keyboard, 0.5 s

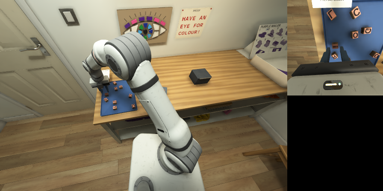R -279 557 452, 0 100 0, 97 0 26, 32. Camera 620, 0 80 59, 100 0 0

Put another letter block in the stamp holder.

> f27 s3 e1
